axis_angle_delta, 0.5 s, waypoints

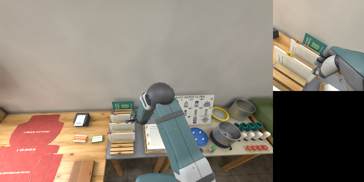R 532 299 192, -5 25 -97, 98 19 0, 14, tips 15 32 125, 21 61 126, 4 61 125. Base. Camera 21 185 1028, 71 11 -70, 15 -99 0

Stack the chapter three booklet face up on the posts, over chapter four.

position: 0.1 -0.1 -4.6; gripper: 1.4; thumb: 0.0 0.0 0.0; index: 0.0 0.0 0.0; middle: 0.0 0.0 0.0
base: 0.0 0.0 0.0
